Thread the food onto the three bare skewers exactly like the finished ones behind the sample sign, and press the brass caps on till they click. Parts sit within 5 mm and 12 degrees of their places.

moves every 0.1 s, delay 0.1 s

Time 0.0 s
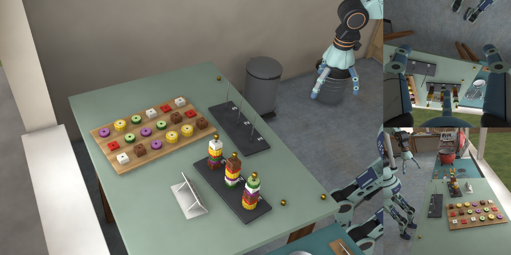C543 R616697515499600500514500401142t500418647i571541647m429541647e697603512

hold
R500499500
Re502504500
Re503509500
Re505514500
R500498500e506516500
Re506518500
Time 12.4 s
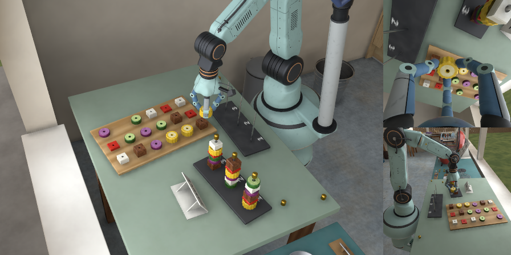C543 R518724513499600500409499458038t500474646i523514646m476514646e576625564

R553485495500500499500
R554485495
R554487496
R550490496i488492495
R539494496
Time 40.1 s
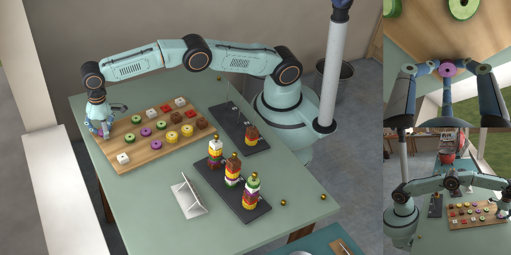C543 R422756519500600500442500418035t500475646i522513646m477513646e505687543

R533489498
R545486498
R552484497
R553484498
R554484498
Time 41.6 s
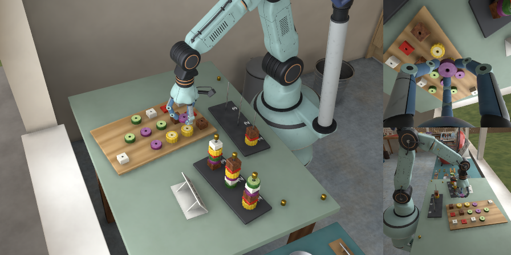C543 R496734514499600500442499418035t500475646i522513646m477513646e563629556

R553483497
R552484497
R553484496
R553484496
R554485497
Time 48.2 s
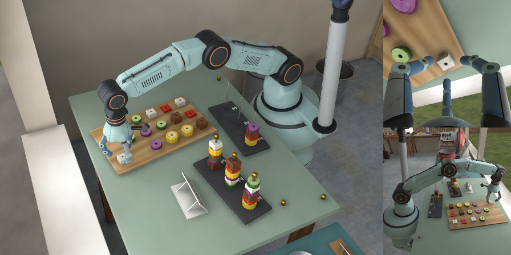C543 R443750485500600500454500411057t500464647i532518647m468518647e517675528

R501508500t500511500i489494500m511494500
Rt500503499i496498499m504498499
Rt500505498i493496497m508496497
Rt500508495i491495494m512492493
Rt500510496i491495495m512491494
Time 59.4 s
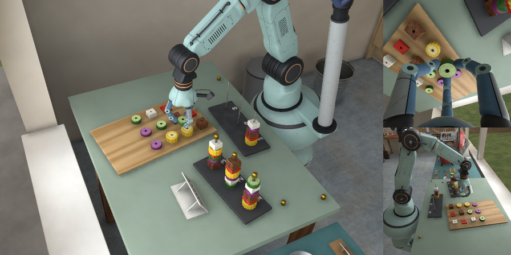C543 R498733511499600500442499418033t500476646i521512646m479512646e561629554

R553483499
R554482500
R554482500
R554483500
R554484500
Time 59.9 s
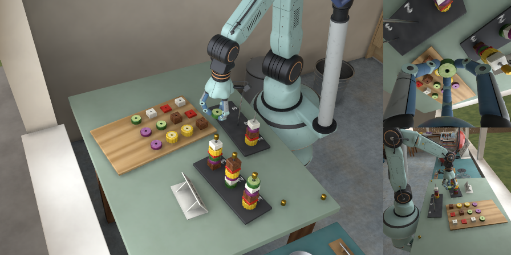C543 R527724511499600500442499418033t500476646i521512646m479512646e580624569

R554486500i487491494m513494495
R551489500
R540493499
R526497499
R513499499
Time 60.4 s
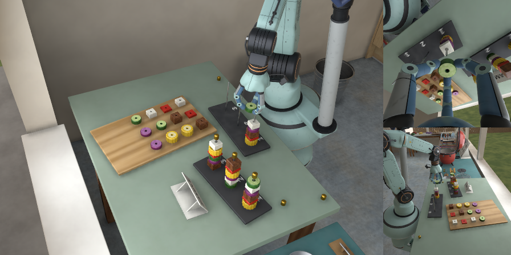C543 R554718510499600500442499418033t500476646i522512646m479513646e584625586

hold
hold
hold
hold
R501503500
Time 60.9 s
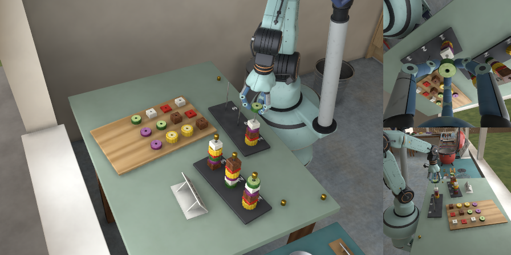C543 R558717510500600500442500418033t500476646i522512646m479513646e584626587

R502507500
R501510500
R500512500
R500514500i487493494m511492495
R500516500
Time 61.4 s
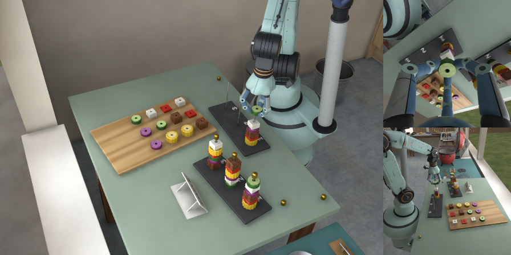C543 R558722510500600500442500418033t500476646i522512646m479513646e583625586

R500520500
R501522500
R501514501
hold
hold
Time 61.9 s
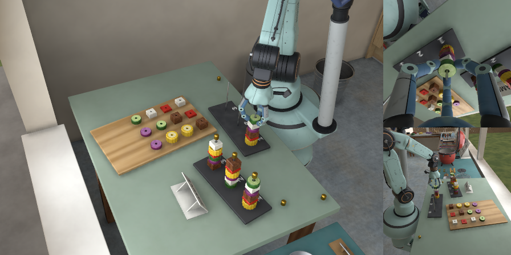C543 R558731510500600500442500418033t500476646i521512646m478512646e582625581

R500500500
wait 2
Rt500507497i491494496m510495496
R500499500t500502499i497498499m503498499
Rt500499500i501501500m499501500
R500498500t500497500i503502500m497502500
R499491500t500495500i504502500m496502500
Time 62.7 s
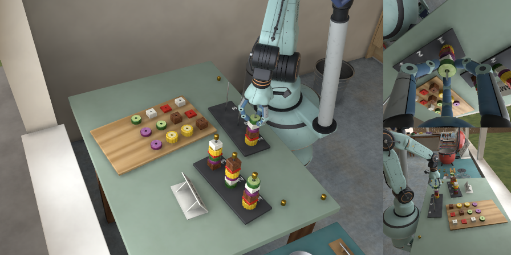C543 R558731510500600500442500418035t500475646i522513646m478512646e582625581

R495485500t500482500i515508500m485509500
R478488499500498500500t500480500i517509500m483510500
R459497498500497500500i514508500m487508500
R450509497500497500500t500493500
R448517497500497501500
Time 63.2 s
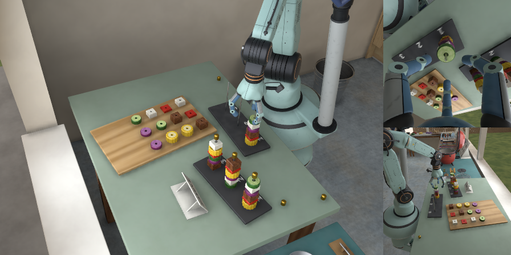C543 R549726510501600500444500417072t500455646i537522646m462522646e583624579

R447521498500497501500
R448521498500496501500
R446522498500496501500
R447522498500497501500
R449522498500497501500
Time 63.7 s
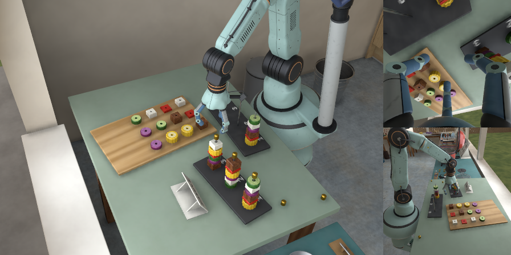C543 R523735509501600500449500414077t500453646i540523646m460523646e571626560

R452520498500497502500
R463516498500497502500
R475511499
R488505499
hold
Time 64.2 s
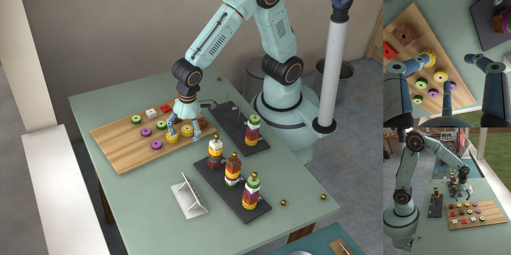C543 R499745508501600500454500411077t500453646i540523646m460523646e555633549

hold
hold
hold
B496498500
B485492500
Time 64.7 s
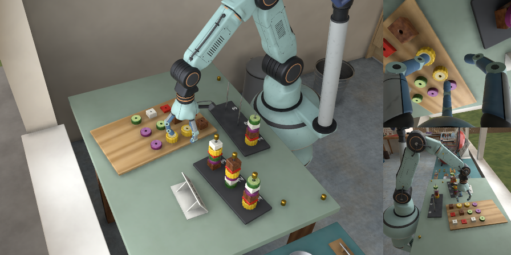C543 R497746508500600500454500411077t500453646i540523646m460523646e555633549

B471485500
B460479500
B457477500
B460478500
B471484500
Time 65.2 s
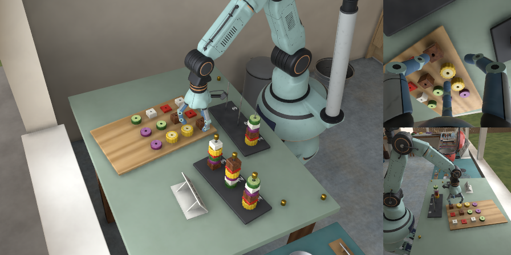C543 R509746525500600500454500411077t500453646i540523646m460523646e565633563

B487493500
hold
hold
hold
hold
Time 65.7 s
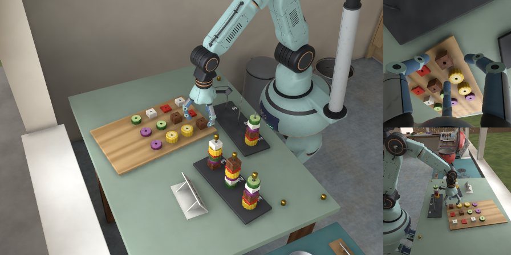C543 R512746529500600500454500411077t500453646i540523646m460523646e570633570

hold
hold
R500502502t500504500i497498500m503498500
R501504504t500512500i490494500m510494500
R501512503t500512500
